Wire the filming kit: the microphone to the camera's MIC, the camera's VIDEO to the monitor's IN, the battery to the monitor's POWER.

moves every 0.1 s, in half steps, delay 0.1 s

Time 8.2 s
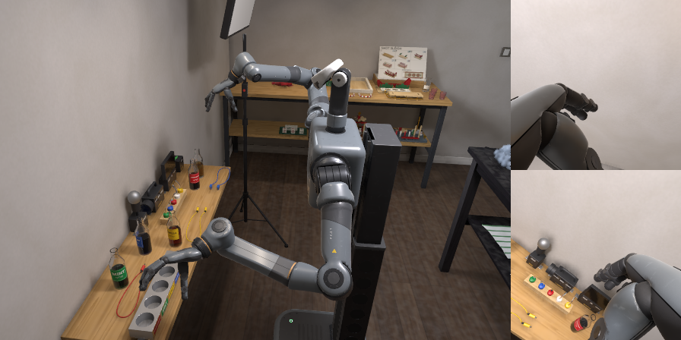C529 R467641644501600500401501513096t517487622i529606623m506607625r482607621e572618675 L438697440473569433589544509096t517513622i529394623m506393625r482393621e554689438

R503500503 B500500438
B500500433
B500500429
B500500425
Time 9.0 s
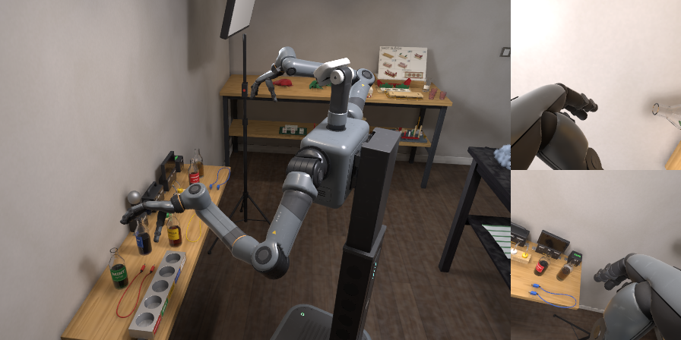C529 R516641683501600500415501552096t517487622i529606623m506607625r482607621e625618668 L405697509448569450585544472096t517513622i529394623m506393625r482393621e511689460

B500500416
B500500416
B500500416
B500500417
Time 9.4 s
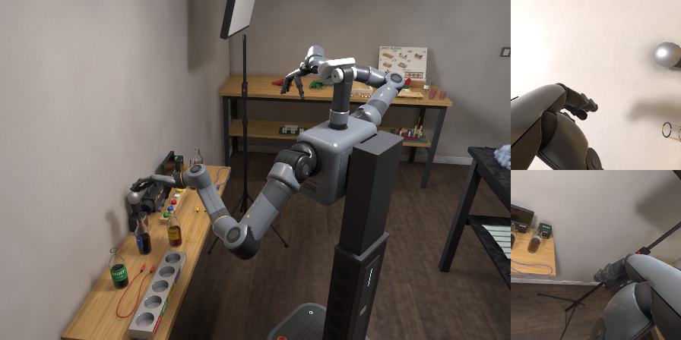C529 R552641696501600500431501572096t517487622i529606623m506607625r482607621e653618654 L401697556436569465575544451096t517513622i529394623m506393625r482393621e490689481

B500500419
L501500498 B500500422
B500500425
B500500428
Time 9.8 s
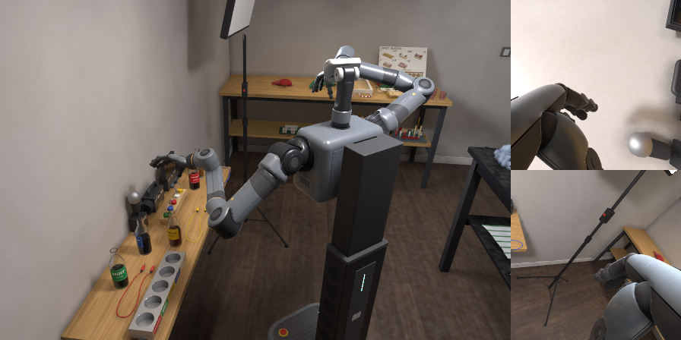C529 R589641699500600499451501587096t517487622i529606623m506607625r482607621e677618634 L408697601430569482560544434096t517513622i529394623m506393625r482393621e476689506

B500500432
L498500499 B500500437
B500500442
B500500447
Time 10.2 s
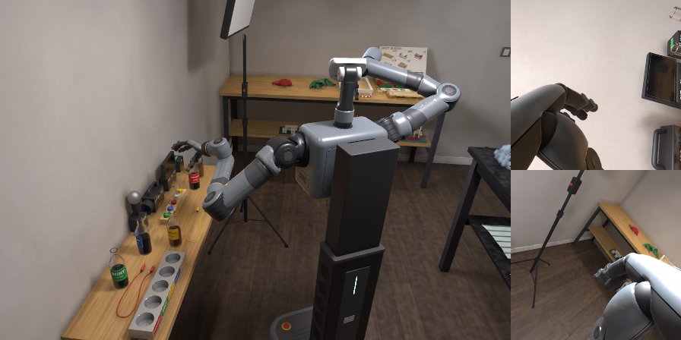C529 R620641695500600499470501595096t517487622i529606623m506607625r482607621e692618612 L423697636428569497545544423096t517513622i529394623m506393625r482393621e469689529

L499500497 B500500452
B500500458
R498500499 B500500465
B500500472
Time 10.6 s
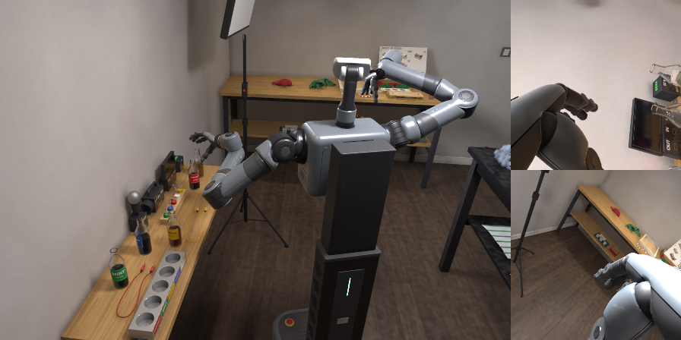C529 R641641687500600499485501599096t517487622i529606623m506607625r482607621e700618595 L437697659428569508533544417096t517513622i529394623m506393625r482393621e467689547

R497500501 L498500499 B500500479
L498500499500498500500 B500500485
R497498501 L497500497 B500500492
B503500499
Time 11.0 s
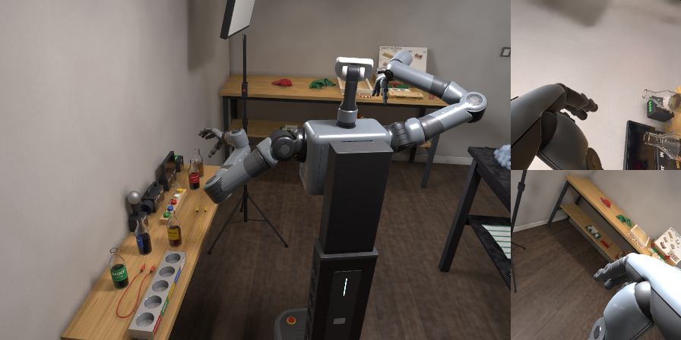C529 R651641683500600499491501600096t517487622i529606623m506607625r482607621e703618587 L445697669428569512528544415096t517513622i529394623m506393625r482393621e468689555

B512500507
B526500516
B539501525
R495508517 L497508514 B549502532
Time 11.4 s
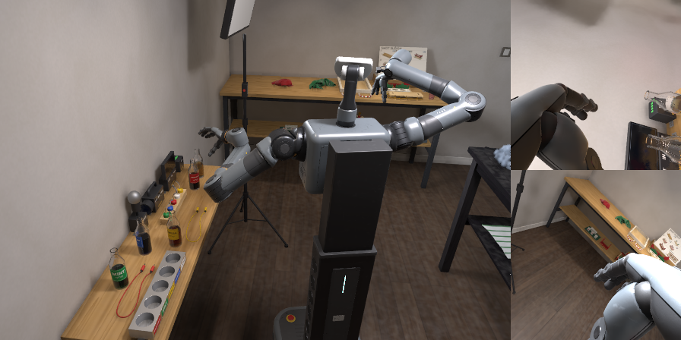C529 R648640687500600500490500600096t517487622i529606623m506607625r482607621e702618595 L443696670428569512529545415096t517513622i529394623m506393625r482393621e467689558

B556502535
B559502534
B558502533
B552502531
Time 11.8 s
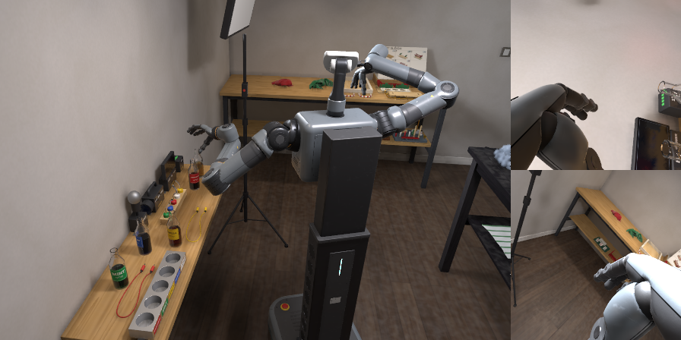C529 R630641720500600499480501598096t517487622i529606623m506607625r482607621e694619631 L428697681428569504538544419096t517513622i529394623m506393625r482393621e464689570

B544501525
B533501518
R503496493 L504496495 B519500510
R506496490
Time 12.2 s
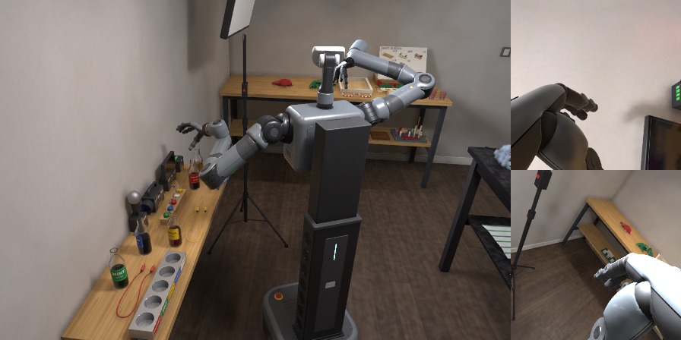C529 R613641743501600499472501596096t517487622i529606623m506607625r482607621e684619659 L415698688428569498544544422096t517513622i529394623m506393625r482393621e460689580

hold
L504494491
hold
hold
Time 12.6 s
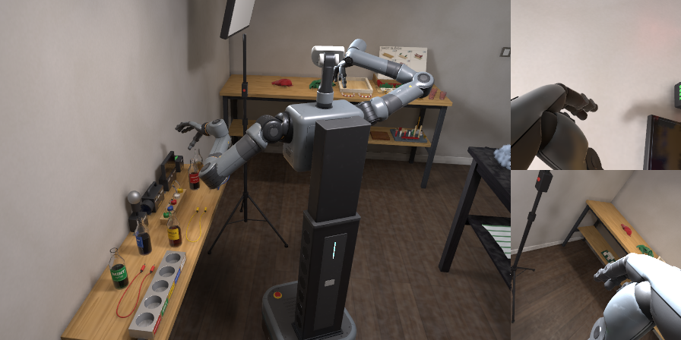C529 R613640742500600500472500596096t517487622i529606623m506607625r482607621e684618660 L415696687427569498544544422096t517513622i529394623m506393625r482393621e460689581

hold
Lm500504500
Lm500524498r501516502
Lm500550481r504543493
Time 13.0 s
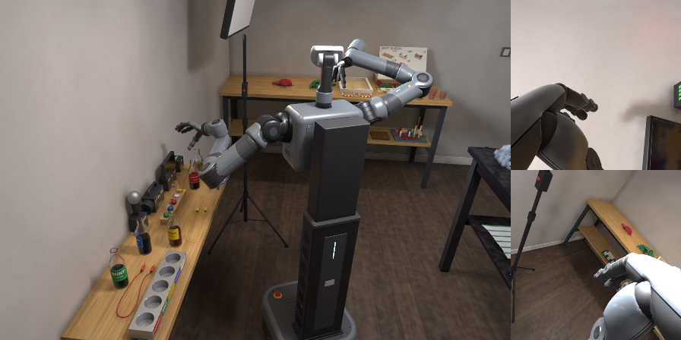C529 R612641744500600499472501596096t517487622i529606623m506607625r482607621e684618660 L414697688428569497545544422096t517513622i529394623m506394625r482393621e460689581

Li500501500m500555457r505562466
Lm500535457r503548448
Lm500513473r501522455
Lm500503492
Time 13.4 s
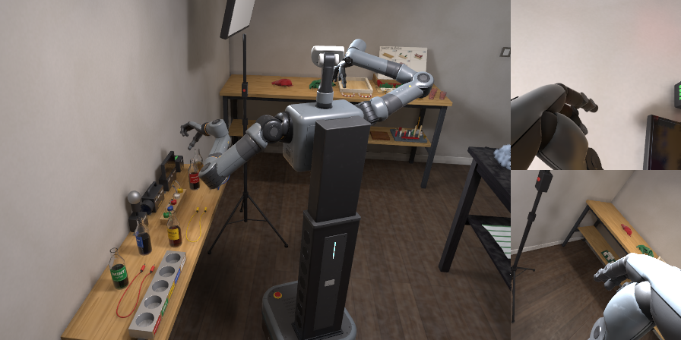C529 R613641743500600499471501596096t517487622i529606623m506607625r482607621e684618660 L414697687427569497545544422072t517513622i529395624m506453587r487456590e460689581

L502498501m500501495
R503498499 L503500499t500499500i500504501r500500498
L498506488501498496500t500493502i499512502m500500497
R500500500 L493512475504496491500t500488502i499516501
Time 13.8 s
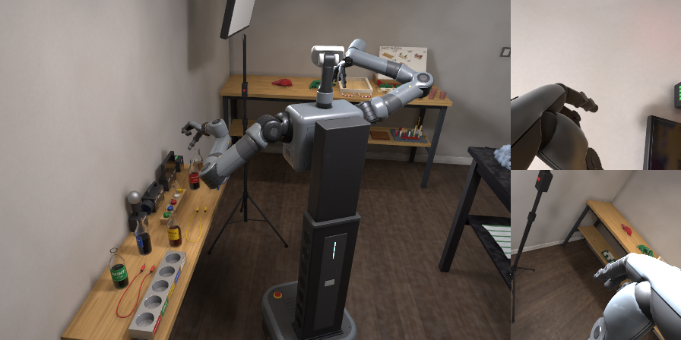C529 R613641743500600499471501596096t517487622i529606623m506607625r482607621e684618660 L415697687427569497545544422071t517513622i529396624m506456576r487460567e460689581

L487524452507492483500t500486501
L484534429511486478500i500504500
L481540415512484475500t500494500i500501500
L478542409512484470500i500501500
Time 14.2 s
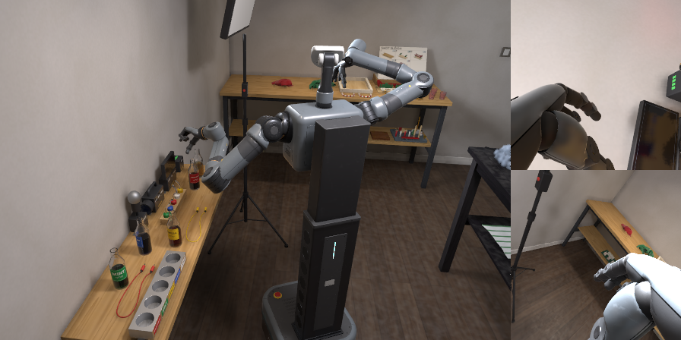C529 R613641744500600499471501596096t517487622i529606623m506607625r482607621e684618660 L412702677436577497554543428049t517499625i527411625m506456575r487460567e464690572

L477544409512482470500i500501500e546498434
L477544409514482471500t500496500i499510500m500500499r500500499
L477546409512482470500t499500500i500501500m500501500
L477544407512482470500t500499500i500498500m500501500
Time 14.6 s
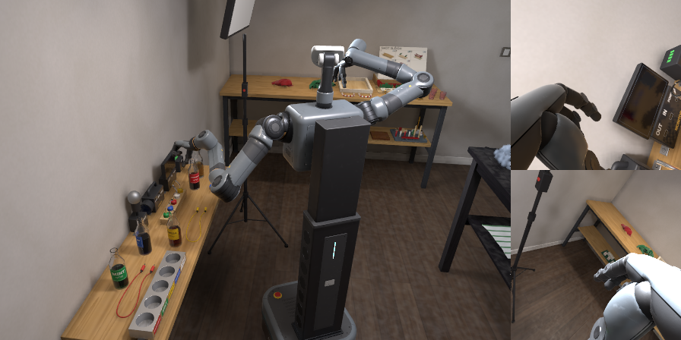C529 R613641743500600499471501596096t517487622i529606623m506607625r482607621e684618660 L408712657455589499572535440045t517496624i527414625m506456575r487460567e475690558

L477544407514482471500m500500501
L475546406514482471500r500500501
L475546406512484470500e531478461
L475546406512484470500e523474464
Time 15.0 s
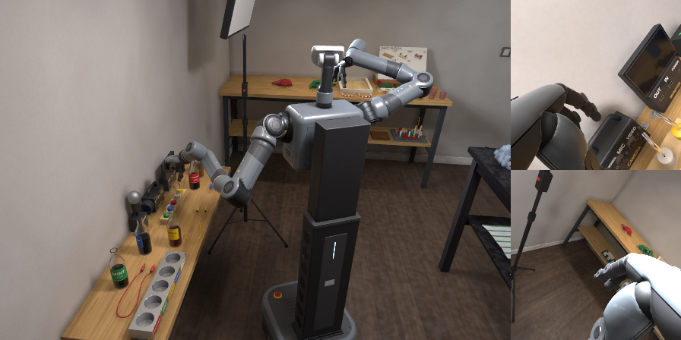C529 R613641743500600499471501596096t517487622i529606623m506607625r482607621e684618660 L403723637476597504585523453045t517495624i527412625m506456575r487460566e486689548

L475546406512482470500e518476471
L477546409512482470500
L480552416512482470500
L482562428511484472500
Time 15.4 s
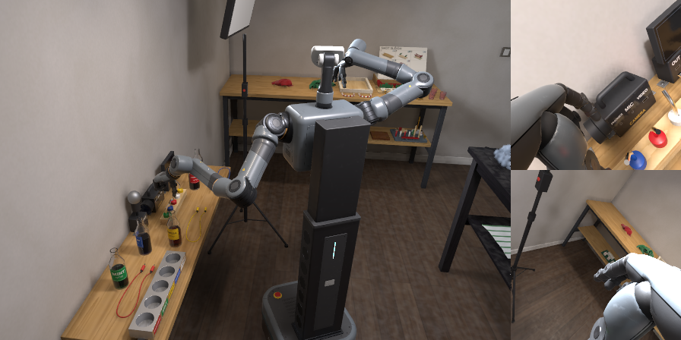C529 R613641743500600499471501596096t517487622i529606623m506607625r482607621e684618660 L399733616498599512594506466045t517495624i527412625m506456575r487460567e490684542

L486568449512486477500
L490570470507488481500
L496556488504494489500
L499536497501498496500
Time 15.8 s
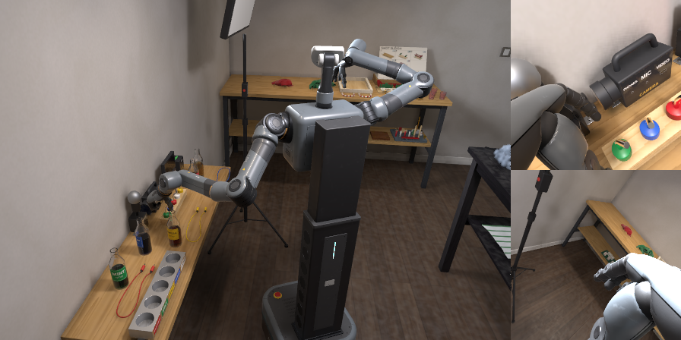C529 R613641743500600499471501596096t517487622i529606623m506607625r482607621e684618660 L396748605515597521597491476045t517495624i527412625m506456575r487460567e489684542

L501518498
hold
L502500501500500500500
hold
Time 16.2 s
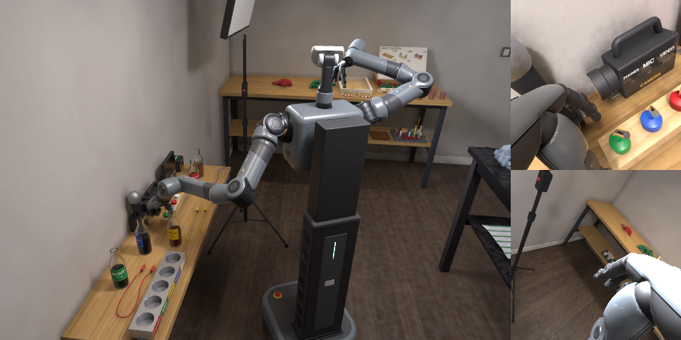C529 R613641743500600499471501596096t517487622i529606623m506607625r482607621e684618660 L397753604516596522597489477045t517495624i527412625m506456575r487460567e489686544

Li500501500
L500504500t500498500i500503500m500500499r500500499
L502508501t500487500i499514500m500500497r500500498
L503514503t500498500i500501500m500500499r500500499
L504518506m500500501r500500501
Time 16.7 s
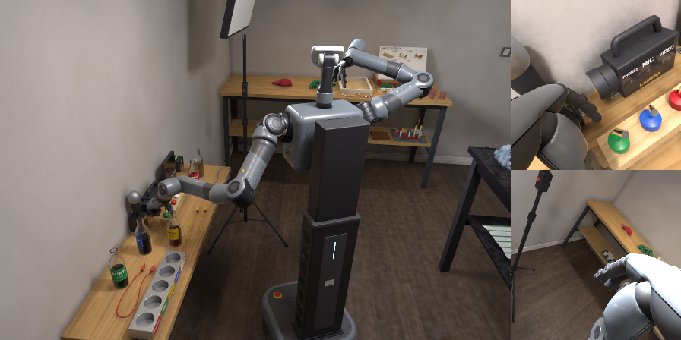C529 R613641743500600499471501596096t517487622i529606623m506607625r482607621e684618660 L397754604516596522597489477039t517492624i527417625m506456574r487460566e489686544

L504524506r500500501
L504526506t500503500m500500501
L504524506
L505522504
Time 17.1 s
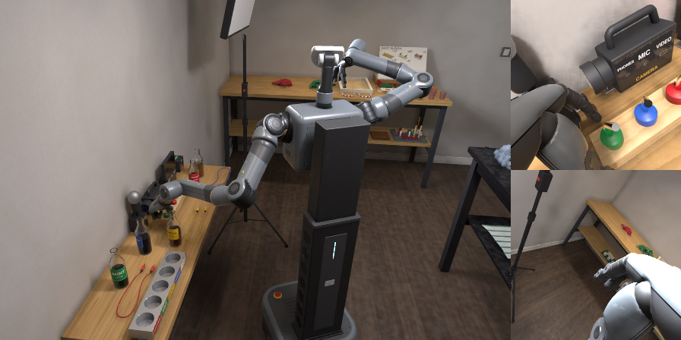C529 R613641743500600499471501596096t517487622i529606623m506607625r482607621e684618660 L398759606516596522597489477041t517493624i527414625m506456575r487460567e489689546

L505520504
L503514503500498500500
hold
hold
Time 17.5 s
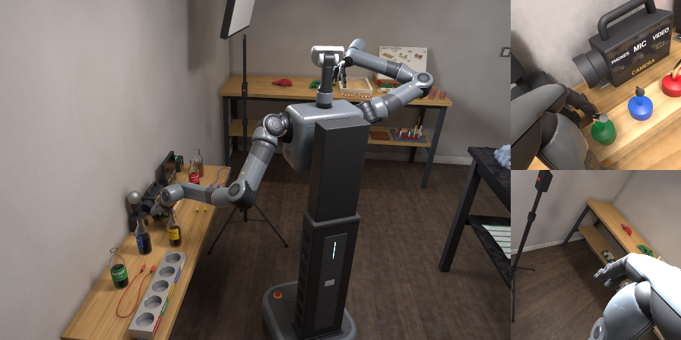C529 R613641743500600499471501596096t517487622i529606623m506607625r482607621e684618660 L398763607516596522597489478042t517494624i527414625m506456575r487460567e490691547

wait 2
Li500501500
Lt500494500i499507500
Lt500490500i499512500
Li499510500
Lt500497500i500501500
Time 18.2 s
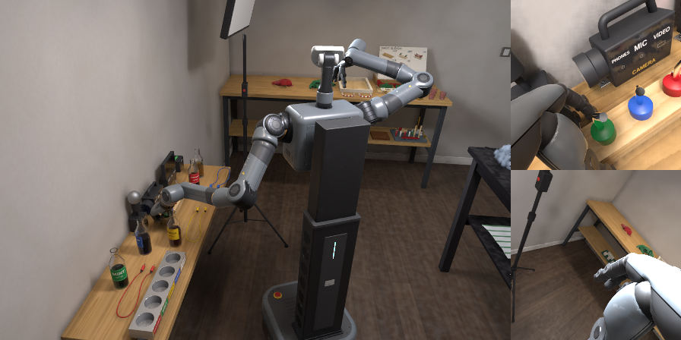C529 R613641743500600499471501596096t517487622i529606623m506607625r482607621e684618660 L398763607516596522597489478031t517487624i526422625m506456575r487460567e490691547

Lt500495499i499508498m500500499r500500499
Lt502476496i498526493m500500497r500500497
Lt504459487i497541483
Lt504457486i496541482m500500497r500500497
Lt504456484i496542481m500500497r500500497
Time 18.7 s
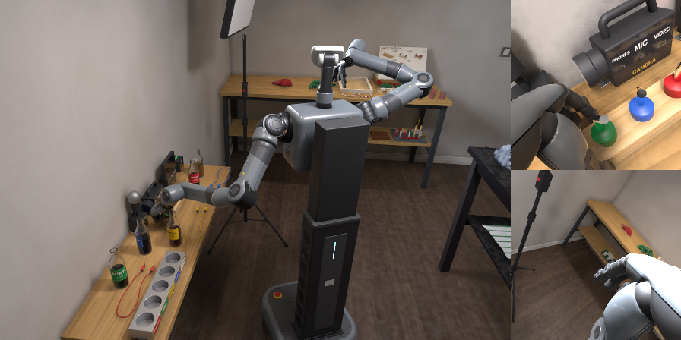C529 R613641743500600499471501596096t517487622i529606623m506607625r482607621e684618660 L398763607516596522597489478027t516484623i526425624m506456572r487460564e490691547

Lt505461488i497539485m500500497r500500497
Lt505469492i497533489m500500497r500500497
Lt506477495i498527493m500500497r500500497
Lt505485498i498520496m500500497
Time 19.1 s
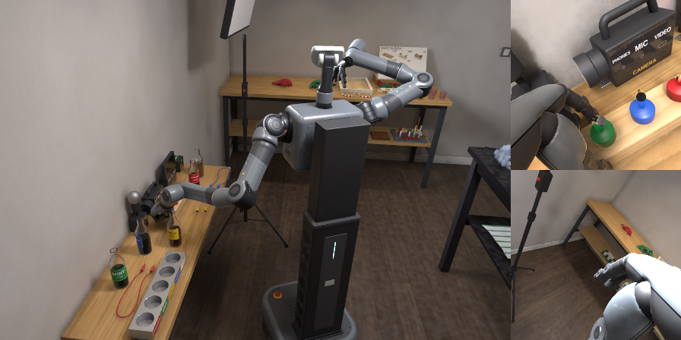C529 R613641743500600499471501596096t517487622i529606623m506607625r482607621e684618660 L398763607516596523597489479026t514483623i526425625m506456569r487460560e490691547

L504500500t505492499i499513498m500500497r500499497
L509500499t504494500i499510499m500500497
L515500500t503495500i499507499r500499499
L520500499t503493500i499508499m500499499r500499500
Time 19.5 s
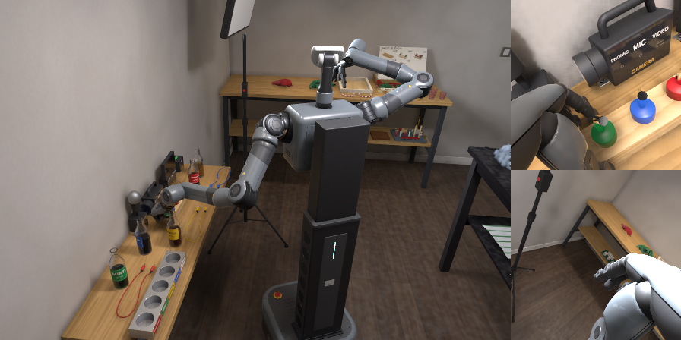C529 R613641743500600499471501596096t517487622i529606623m506607625r482607621e684618660 L399763606516596523597489478029t516486624i526425625m506456565r487459557e491691547

L522500498t502488499i499512498
L525500497t502483497i499516496r500499500
L527500498t501481497i498518496
L527500498501500498500m500500499r500499499
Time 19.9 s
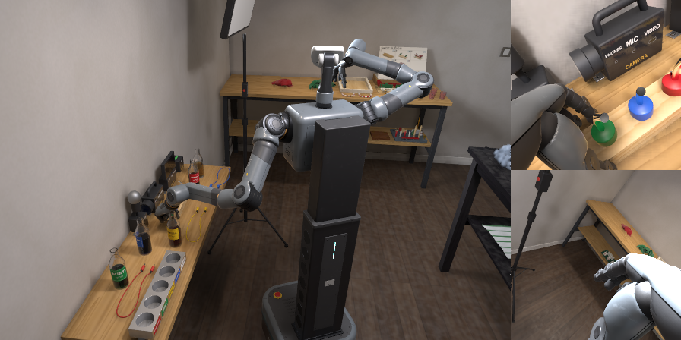C529 R613641743500600499471501596096t517487622i529606623m506607625r482607621e684618660 L404763606516596522597489478029t518486624i526425625m506455564r487458557e495691545

L527500498t500480497i498520495
L527500498
L527500498500500500500
L525500497t501481497
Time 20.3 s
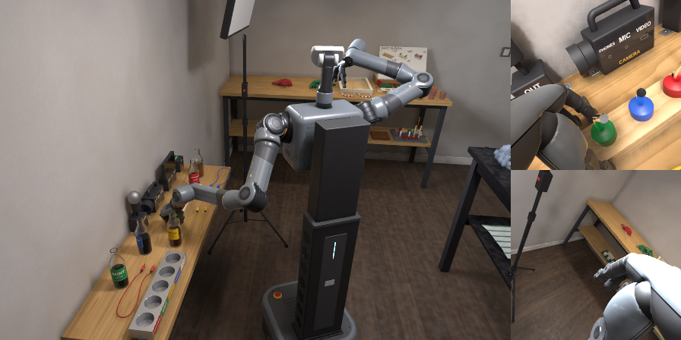C529 R613641743500600499471501596096t517487622i529606623m506607625r482607621e684618660 L410763605516596523597489479029t517485624i526425625m506455563r486457556e500691544

L525500497e513492490
L522500498t502483497i498518496
L520500499
L513500499499500497500
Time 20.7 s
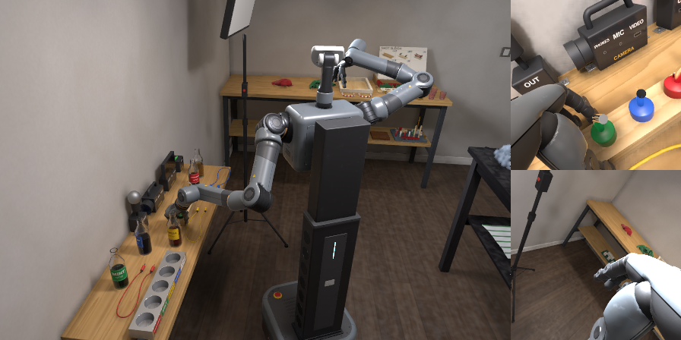C529 R613641743500600499471501596096t517487622i529606623m506607625r482607621e684618660 L415763605516596523597489479029t517485624i526425625m506455563r486457556e504691542

hold
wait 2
Lt501490499i499511498
Lt500498500i500502500
Lt500501500i500499500
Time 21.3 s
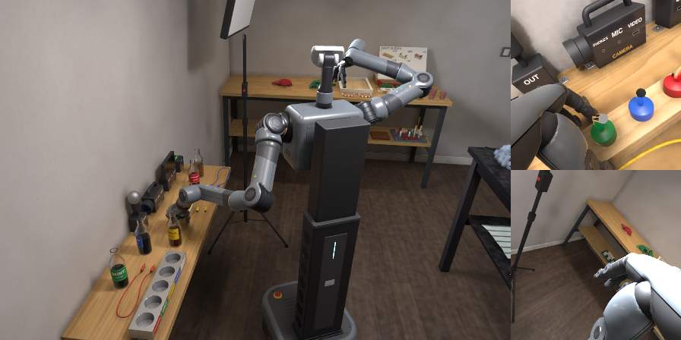C529 R613641743500600499471501596096t517487622i529606623m506607625r482607621e684618660 L416763605516596523597488480029t517486624i526425625m506455563r486457556e505691542

Lt500501500i500499500
Lt500502500i500498500
Lt500502500i500498500
Lt500507500i501492500m500501503r500501503
Li501491500m500500506r500502506
